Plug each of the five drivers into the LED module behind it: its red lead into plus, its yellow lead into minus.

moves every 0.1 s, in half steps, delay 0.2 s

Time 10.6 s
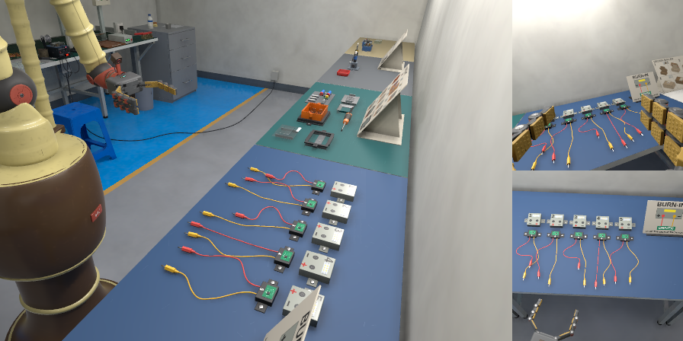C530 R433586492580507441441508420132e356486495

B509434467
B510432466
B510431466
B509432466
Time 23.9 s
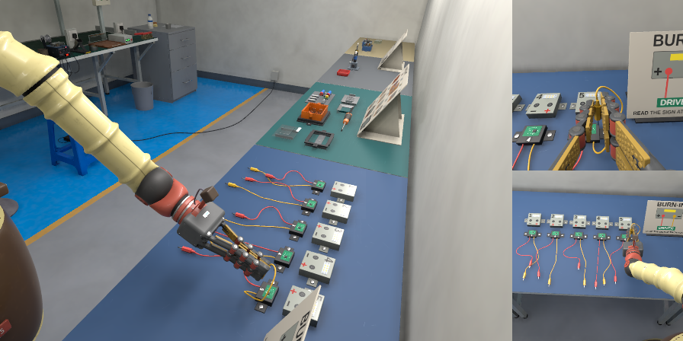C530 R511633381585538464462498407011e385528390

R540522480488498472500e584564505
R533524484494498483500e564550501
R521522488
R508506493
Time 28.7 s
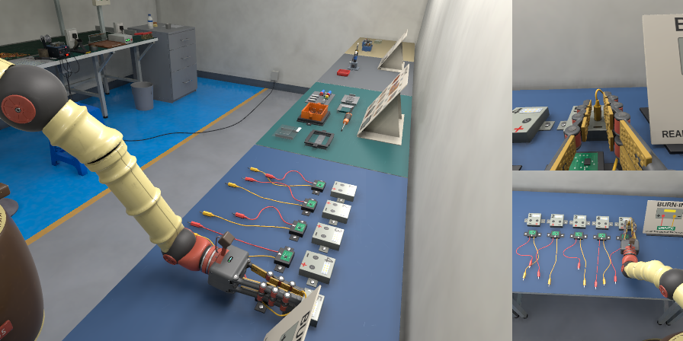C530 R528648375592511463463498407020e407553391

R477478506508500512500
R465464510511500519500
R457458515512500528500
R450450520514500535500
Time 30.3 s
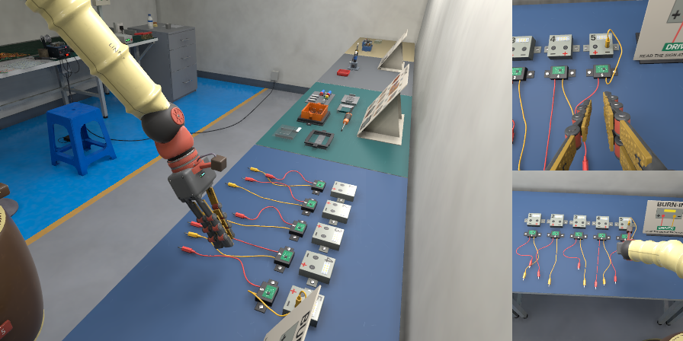C530 R488630400543589484464500407020e392489393

R444534547516500541500
R442544548517500543500
R447550542518498540500
R456548532516498535500
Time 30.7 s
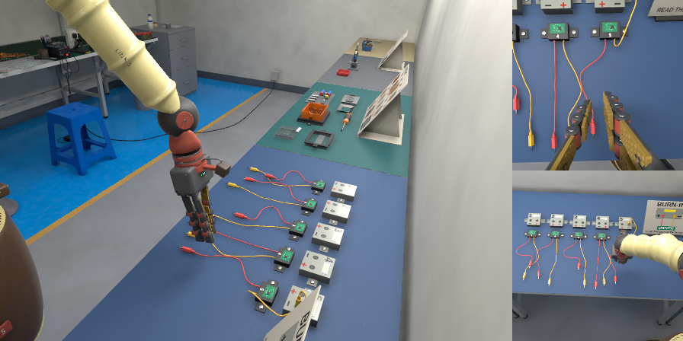C530 R477636410516598493465499406020e398489396

R466538518511500526500
R476530510508500518500
R485518505506500511500
hold
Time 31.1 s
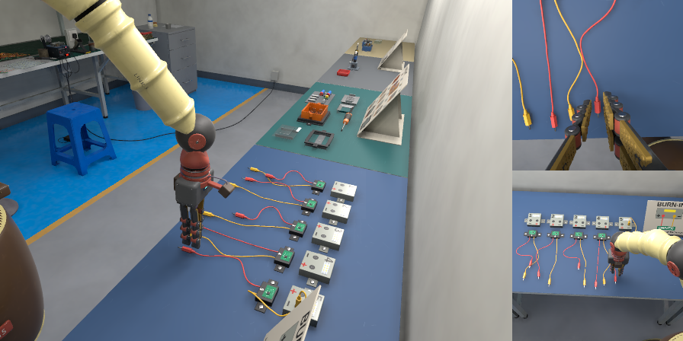C530 R470645416495600501465499406020e407496397

hold
R494512500500498500500
R492530501
R494532500
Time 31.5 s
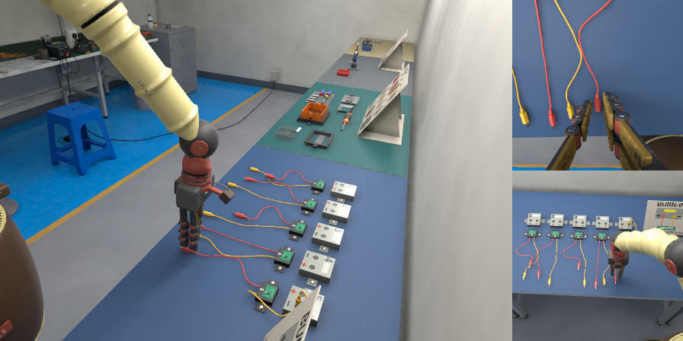C530 R468648416490599503466500406020e409498397

R498522501
R497514499
R496508499
hold
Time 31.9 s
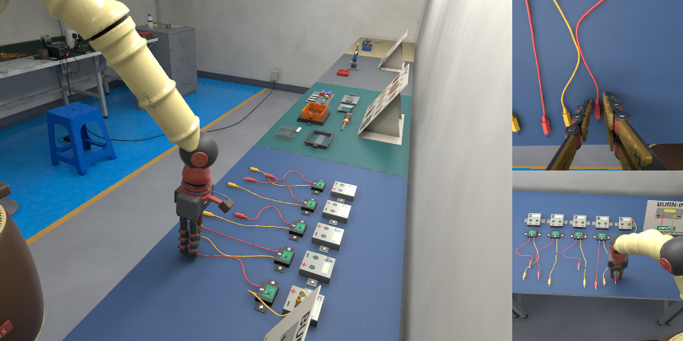C530 R467655417490599503466500406020e413502398

hold
hold
R497502499
R497502499501500502480
hold
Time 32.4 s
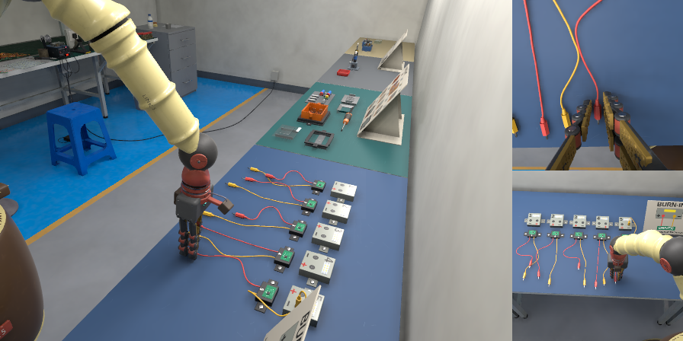C530 R467656417490599503466500406020e413503399

hold
R496502499502498499500
hold
R499502503502500499500
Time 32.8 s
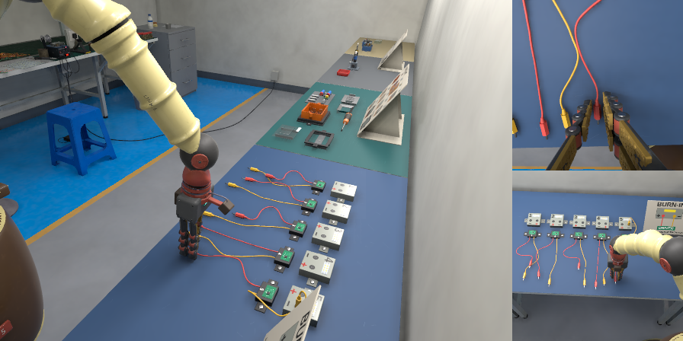C530 R467656416490599503466499406019e413503399

hold
hold
R499498503
R502488499500500494500
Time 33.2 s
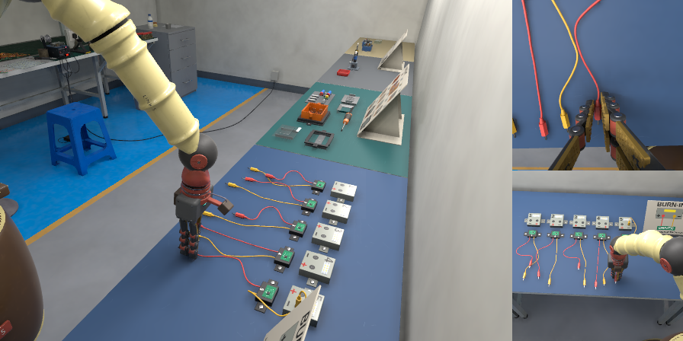C530 R467656416490599503466499406011e413503399

R509474495497500486500
R518456490492500477500
R528446482488500470500
R542442475485500463500
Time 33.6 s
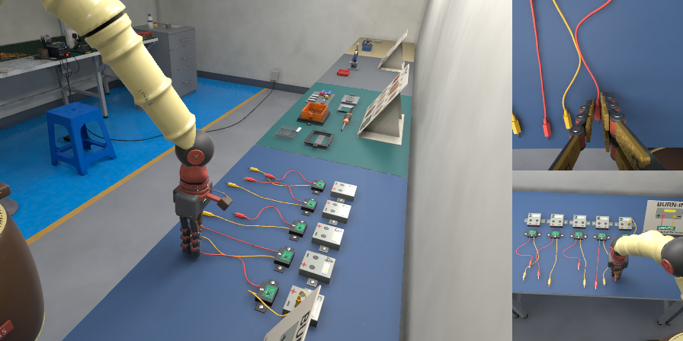C530 R469653416497600501466500406011e411501399

R553446469483500457500
R555456470484500459500
R550468472485500463500
R548474473485500463500
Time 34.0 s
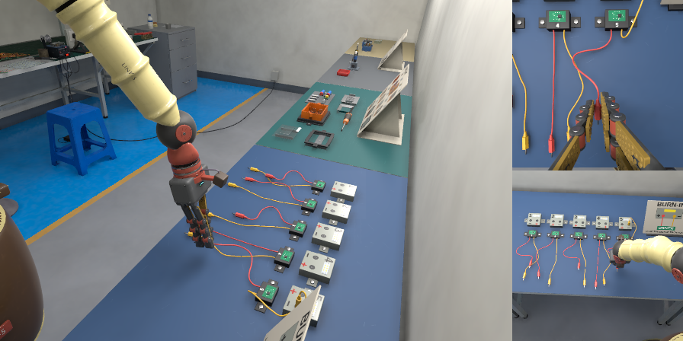C530 R477643411521597492466500406011e401493398

R548476473487502462500
R550476472487502462500
R555480468484500461500
R561482464482500455500
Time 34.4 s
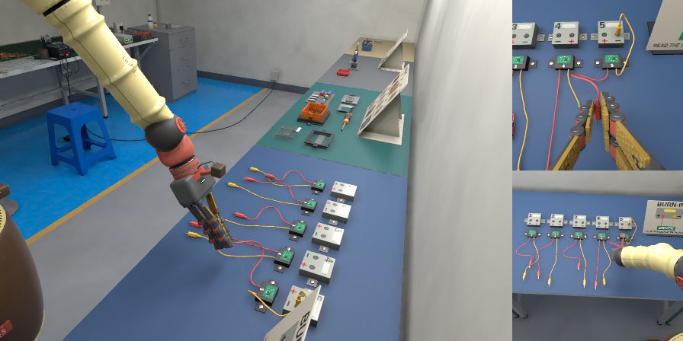C530 R490637405549585482466500406011e396494398

R567484462481502452500
R567486462481502452500
R567492462481500452500
R567496462480500450500
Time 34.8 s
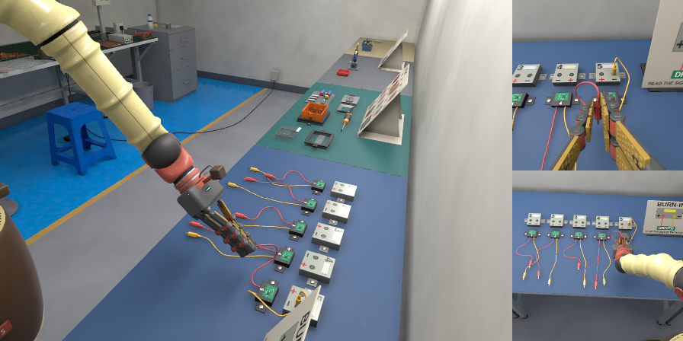C530 R504634397572563472465499406011e392506397

R565504462480500450500
R565510462481500452500
R556518468483500457500
R546522473488500466500
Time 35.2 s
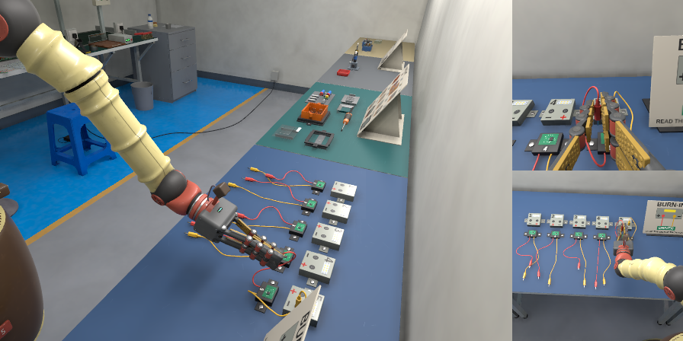C530 R519635389588531465464498407011e399524397

R533524480492498477500
R524522485
R513512489
hold
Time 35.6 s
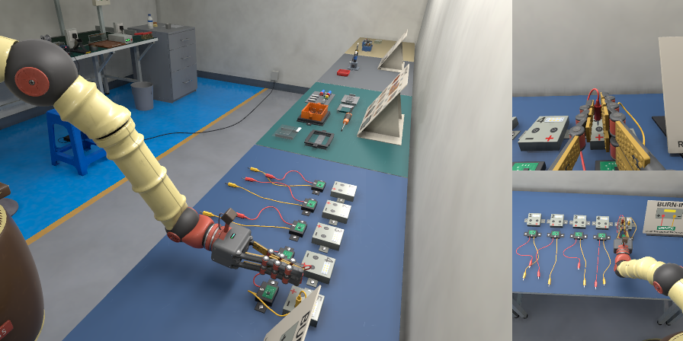C530 R528640385592510463463498407011e410544397

hold
hold
R500500500500502500500
R500504500
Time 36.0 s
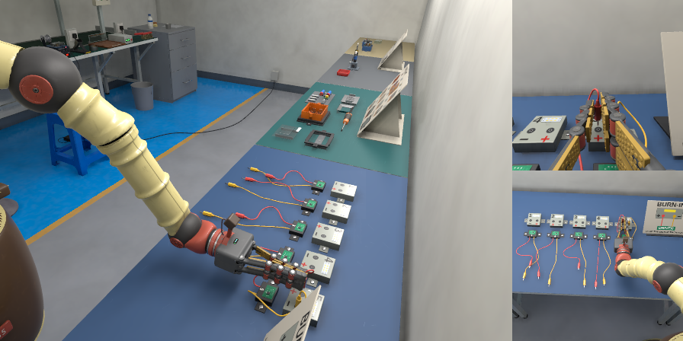C530 R530642384593509464464498407011e411547396

R497506499
R497506499
R497504499
R497502499
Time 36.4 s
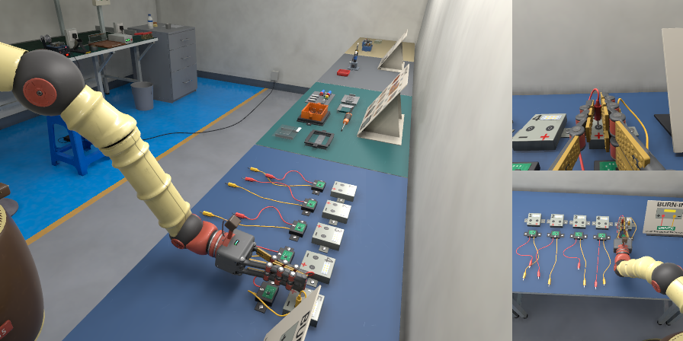C530 R531644384592509463463498407011e412548397

R497504499
R497504499
R496504499
R496502499501500502500
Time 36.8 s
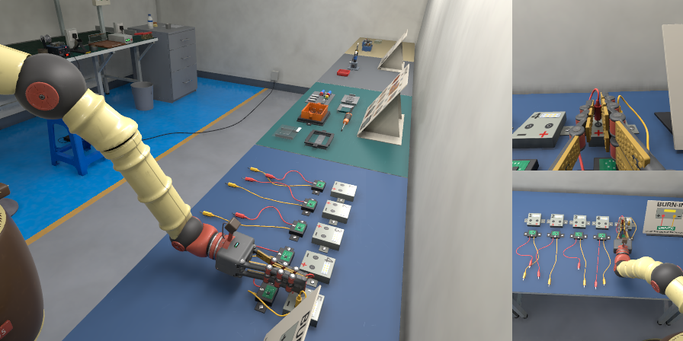C530 R531645384592509463463498407011e413550397

hold
hold
R496502499
R496506499
R494512500501500504500
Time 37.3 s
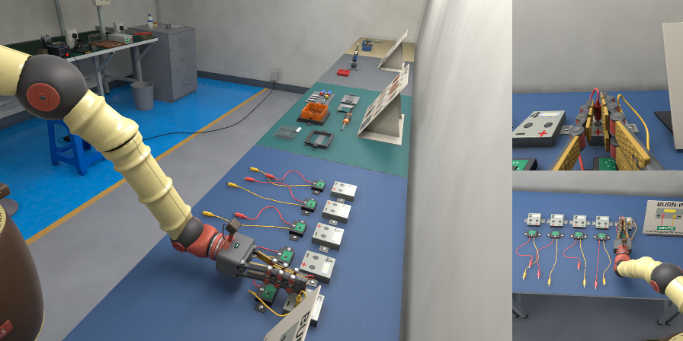C530 R531645384592509463463498407011e413550397

R494516500
R492514501502500506500
R489518500
R489522500
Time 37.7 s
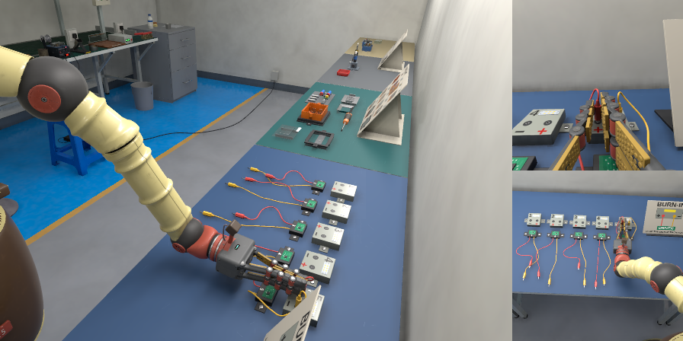C530 R531647384592509462462498407011e413551397

R489524500503498508500
R489518500
R489516500502500506500
hold
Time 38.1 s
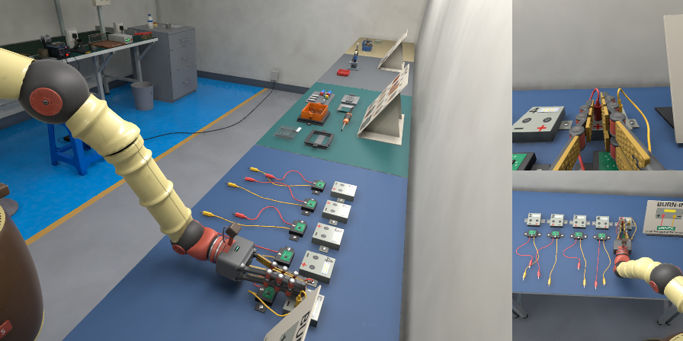C530 R531648384592510463463498407011e414552397

hold
R494506500501500504500
R498498501500500500510
R500496500500500500509
hold
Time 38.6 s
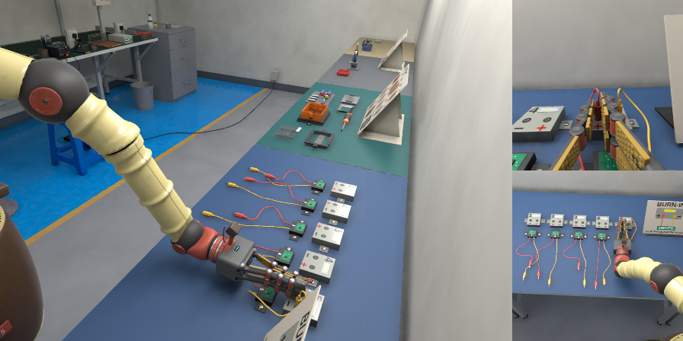C530 R531648384592510462462498407011e414552397

hold
hold
hold
R494494500
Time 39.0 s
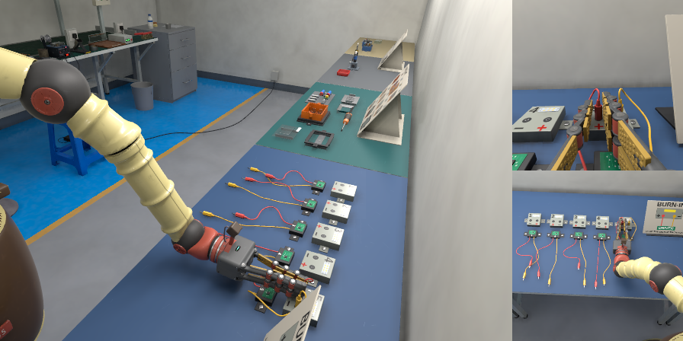C530 R531648384592510462462498407017e414552397

R486488503506500504500
R477478506510498511500
R466464512511498519500
R455456516512498528500
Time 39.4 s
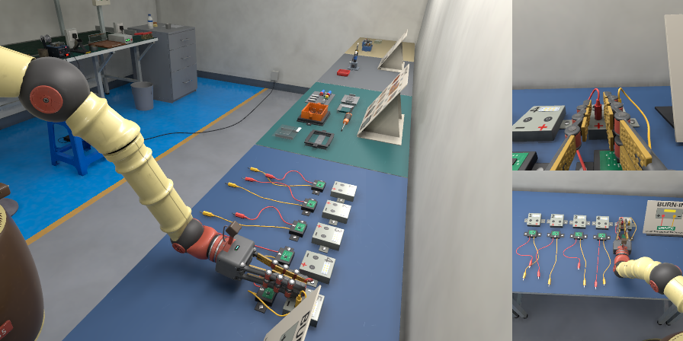C530 R530648384592512463462499407020e413550397

R444446522514498535500
R436442524515498542500
R433444532516498545500
R433450538518498545500
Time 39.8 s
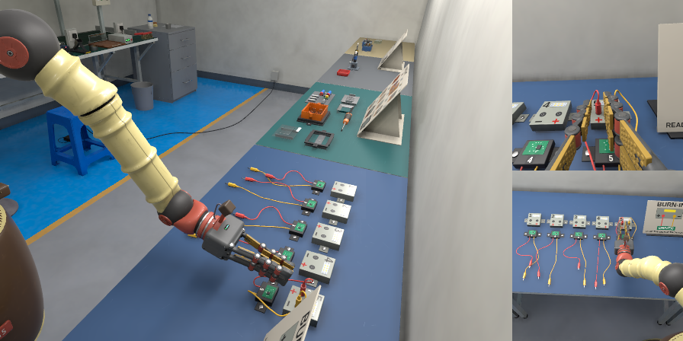C530 R521639387588533466464500407020e403530396

R434464546518496545500
R434478555516496545500
R442490558515498543500
R450496556514498540500
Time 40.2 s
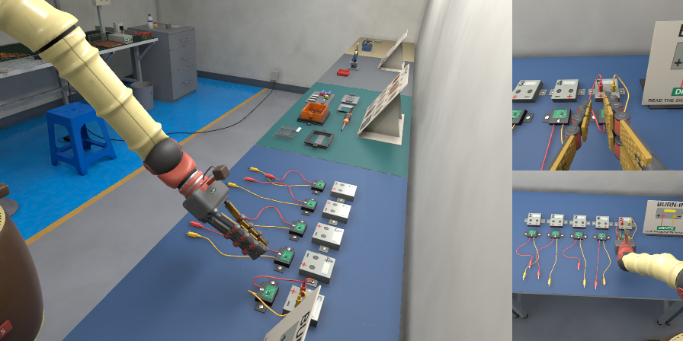C530 R506630395574563474467500406020e391506395

R453502553513498536500
R452506551512496534500
R452510551512496534500
R453516553513498536500
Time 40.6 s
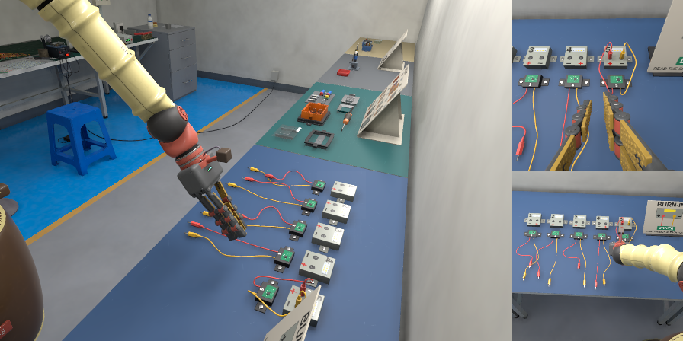C530 R496629406555581481468500405020e393492398

R451522555513498538500
R445530555512496540500
R441540556513496544500
R442546552515496543500
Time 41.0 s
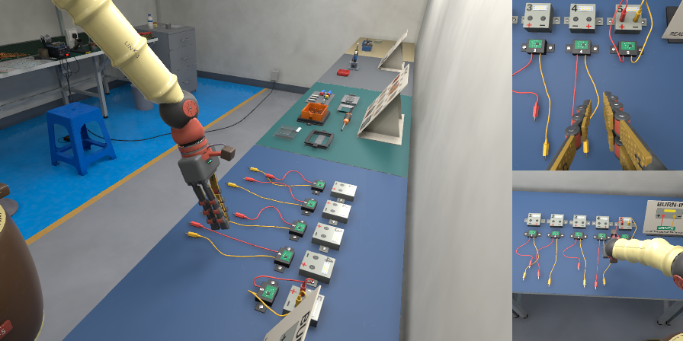C530 R486632417533594489470500405020e397490401

R451548541515496537500
R461544526510496528500
R472534516507498521500
R482520508507500513500
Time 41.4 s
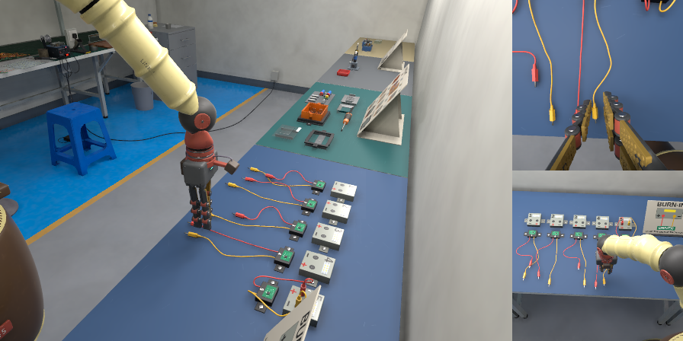C530 R473643429501600499473499404020e405496405

R490508501505500507500
hold
hold
hold
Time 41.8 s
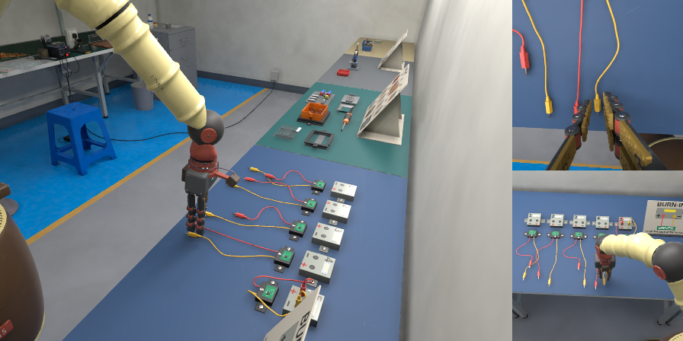C530 R470648431490599503474500404020e410501406

R496514501
R494528502499502498500
R494530502
R496522499
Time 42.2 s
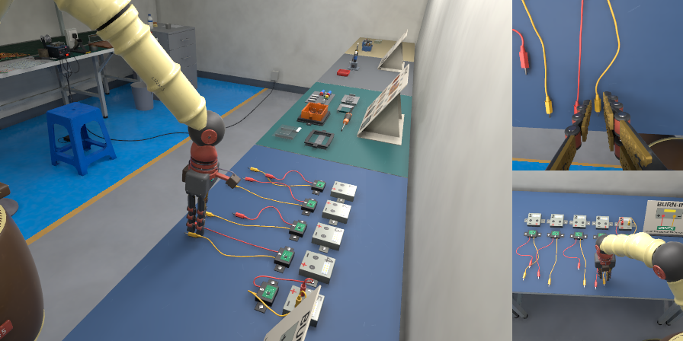C530 R470649431490599503474500404020e411502406

R496514499500500500500
R496508499
hold
R497502499
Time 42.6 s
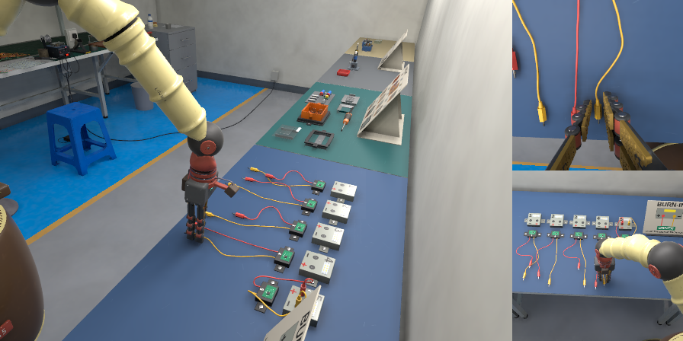C530 R469656432490599503473500404020e413505407

hold
hold
R497500499
R497500499500500500480
hold
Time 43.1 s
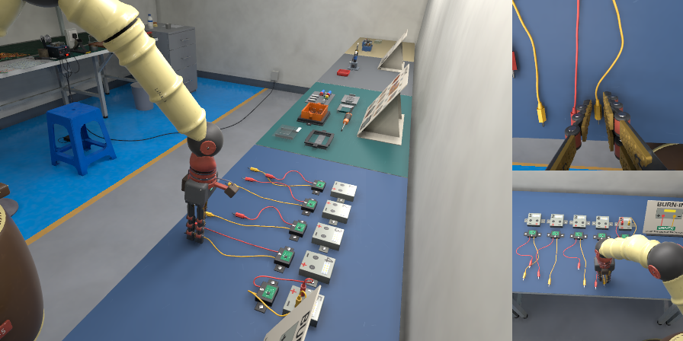C530 R469656432490599502473499404020e414505407

hold
hold
hold
hold
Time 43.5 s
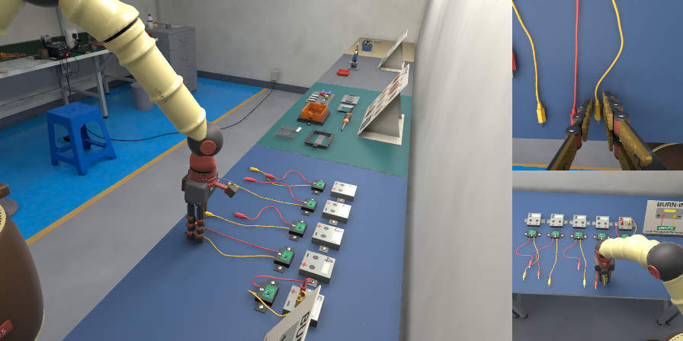C530 R469656431490600502473499404017e413505407

hold
hold
R498496501502500499500
R502484499500500494500
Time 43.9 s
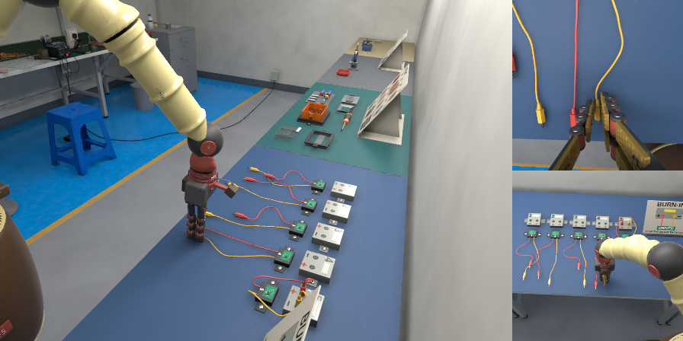C530 R469656431490600502473499404012e414506407

R509470495497500486500
R520454491494500477500
R533446486489502470500
R551444482487502462500
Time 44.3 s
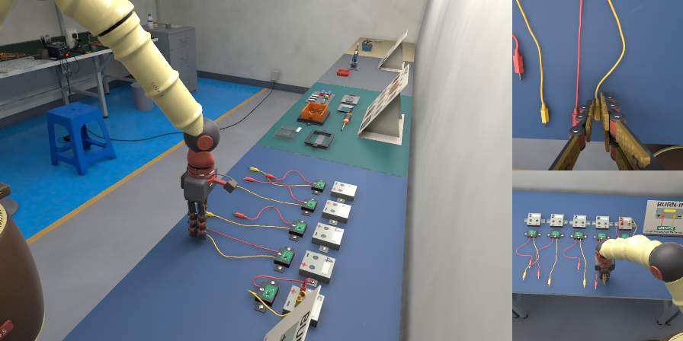C530 R470653431495600501473500404011e411503407

R563448480485502457500
R567456481484502455500
R566464483485504457500
R566470483485504457500
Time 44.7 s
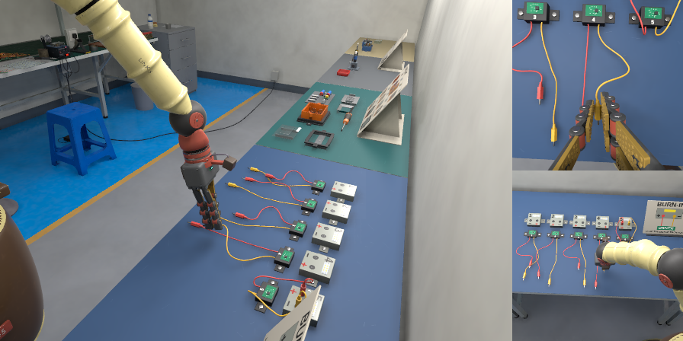C530 R483641427526596492471499404011e403495407

R568474483485502457500
R570478482484502455500
R576480480484502453500
R578484479483502451500
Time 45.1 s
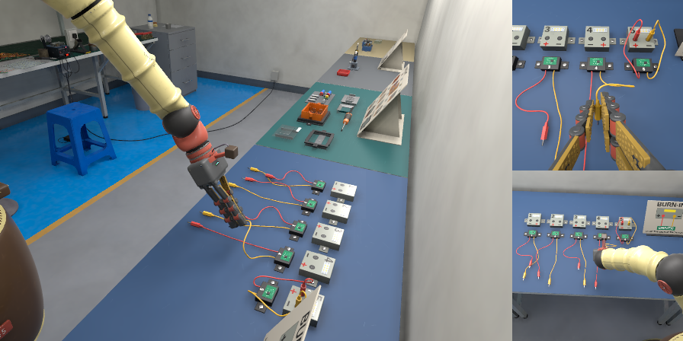C530 R498636424553583481469499405011e400497408

R578486481483502451500
R578492481482502449500
R578496481482502449500
R578502481483502451500
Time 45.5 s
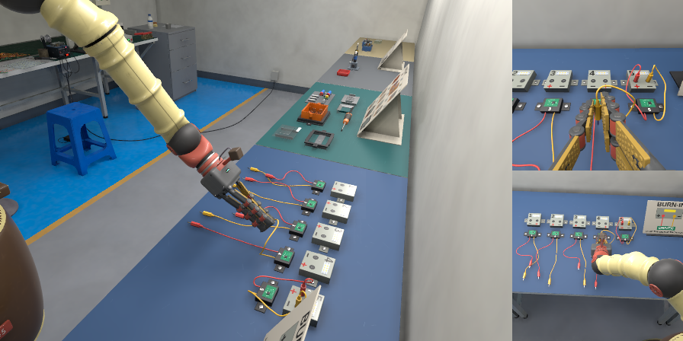C530 R515633420577557471466498406011e403509411

R578508479481502452500
R567518481482502455500
R555524483485500463500
R541526484490500476500
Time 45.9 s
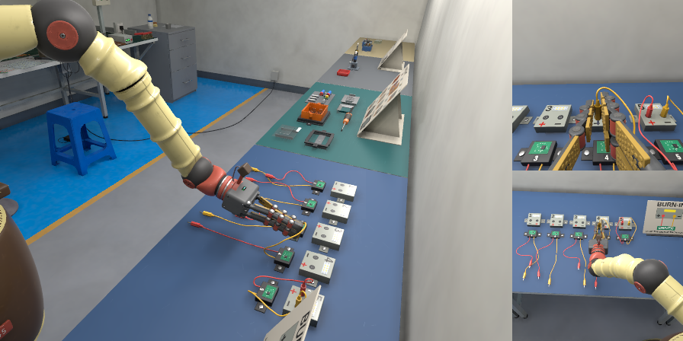C530 R533635416590524464464498407011e413529415

R529524486
R516514490
R504504494
hold
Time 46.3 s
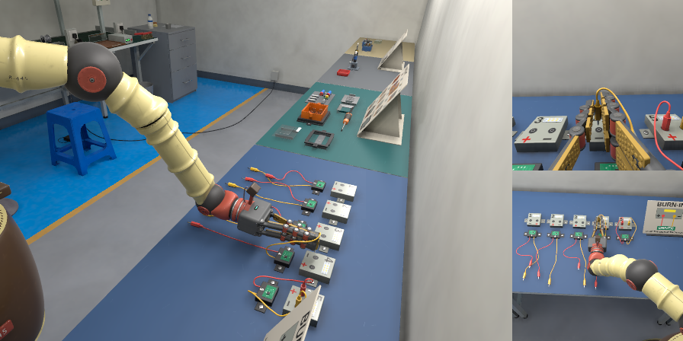C530 R542641413592509463463498407011e422548416

hold
R499500496502500499500
R499504496
R497506497
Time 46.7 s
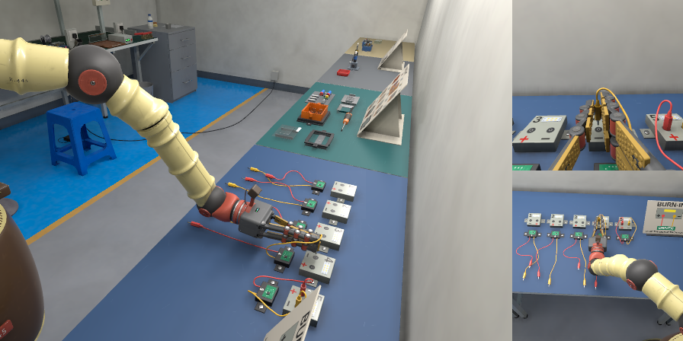C530 R542642413593509463463498407011e422549415

R497506499
R497504499
R497504499
R497504499
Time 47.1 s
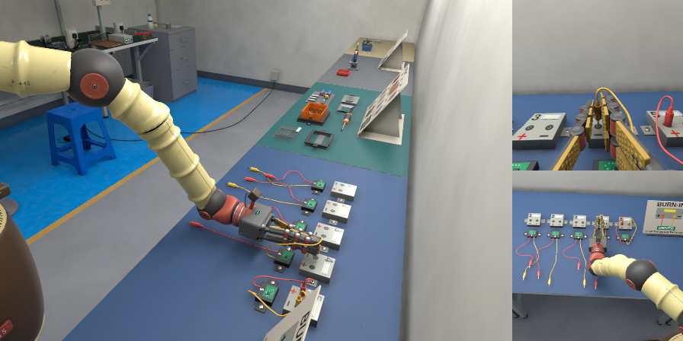C530 R542644413593509463463498407011e423550415

R496504499
R496502499
hold
hold
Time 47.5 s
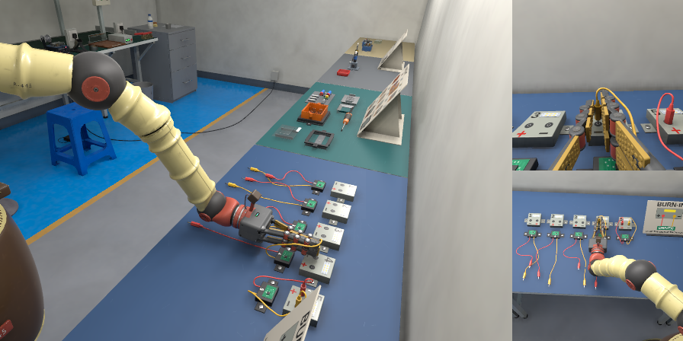C530 R542645413593509463463499407011e423552416

R497502499
R497506497
R495510498501500502500
R495514498501500504500
R493514498502500506500
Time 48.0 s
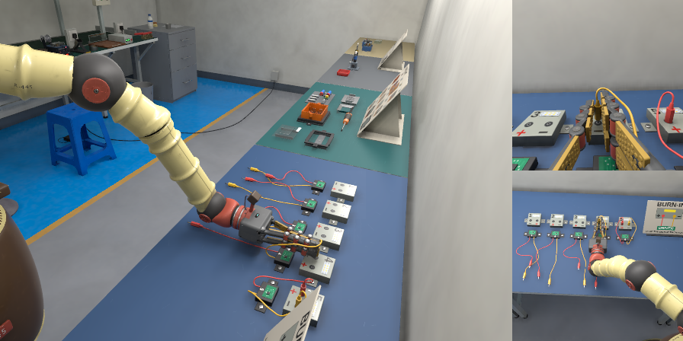C530 R542646413593509463463499407011e424553416

R493518498
R490522497502500506500
R490524497
R492518496502500506500
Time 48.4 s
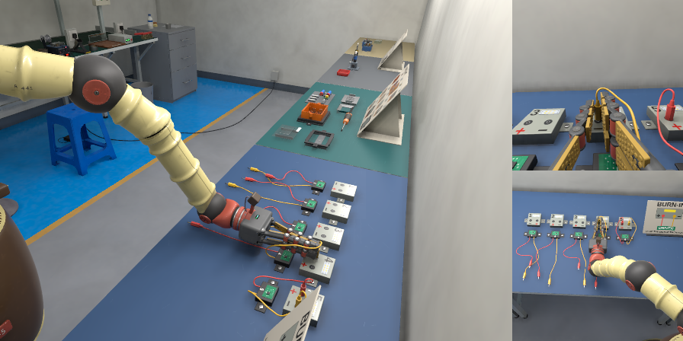C530 R542647413593509463463499407011e424554416

hold
hold
R496506499499498503500
R499498498498498501510
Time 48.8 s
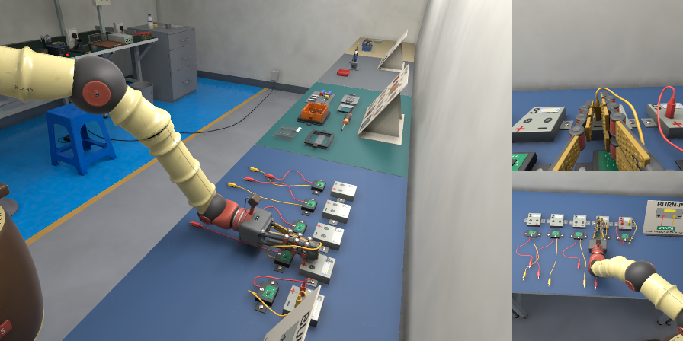C530 R542648413592510463463499407011e424554416

R499494498500500500509
hold
hold
hold
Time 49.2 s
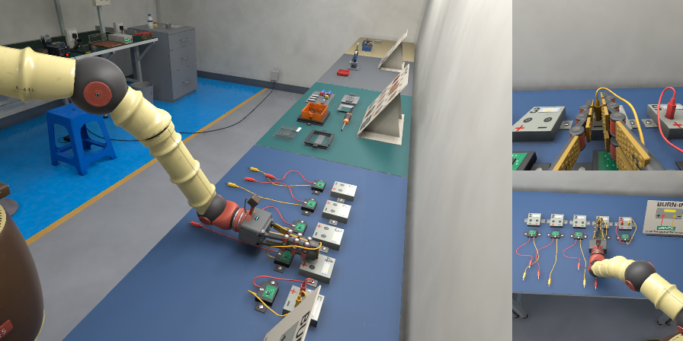C530 R542648413593509464463498407011e424554416

R497494499
R494494500
R486486503504500505500
R477476508508500512500
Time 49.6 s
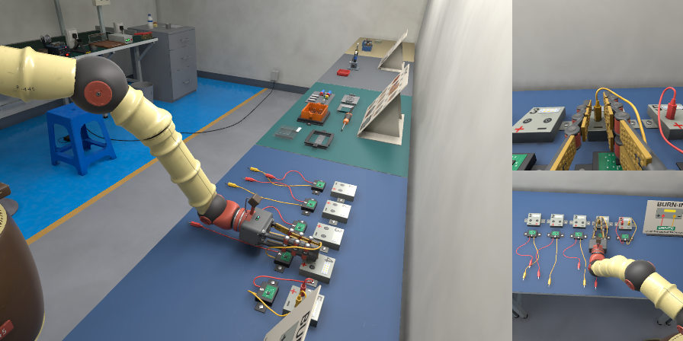C530 R542648413593510463463499407020e424554416

R466462512511500519500
R452458515512500528500
R443446520514500535500
R435440525516500541500
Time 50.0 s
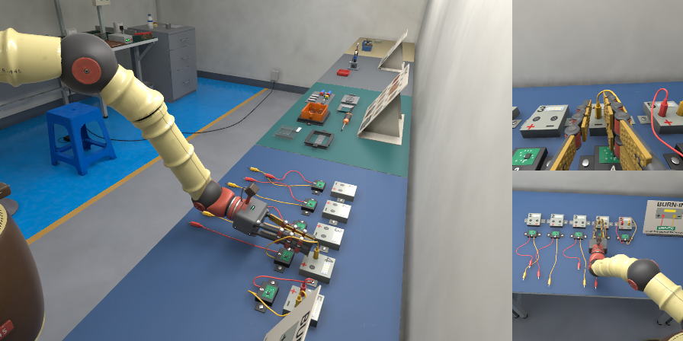C530 R537643415591522465464500407020e420544415

R429442527518500545500
R427450528518500545500
R424464531518500545500
R421478534516500545500
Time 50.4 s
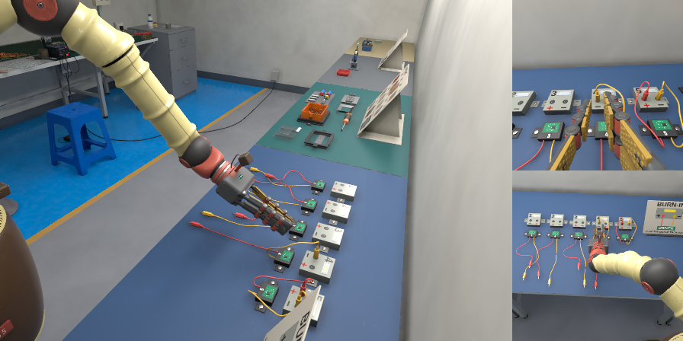C530 R523632420580552470464500407020e408518413

R421490534516498545500
R421496534518498545500
R420504532517500543500
R420510532517500543500
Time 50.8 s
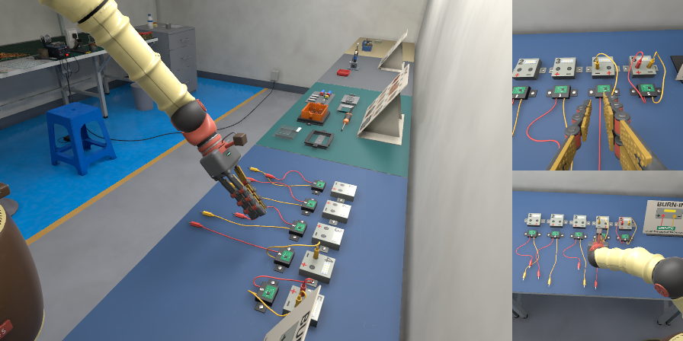C530 R506629427559578478465500406020e400500410

R419520530516500545500
R419526530516498545500
R418538533518498547500
R420544532518500547500
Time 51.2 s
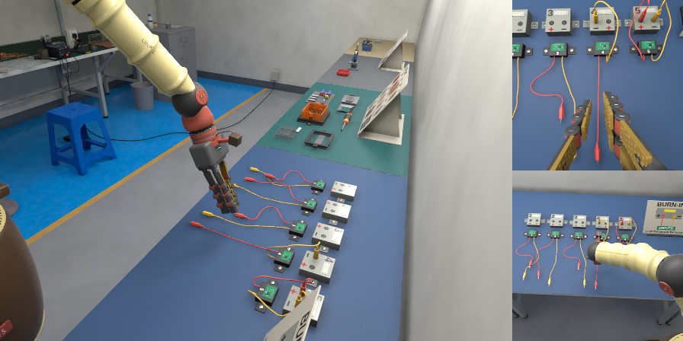C530 R489632433532594488465500406020e398494409

R433548528516500541500
R450546522514498533500
R462540513511498526500
R475530509508500518500
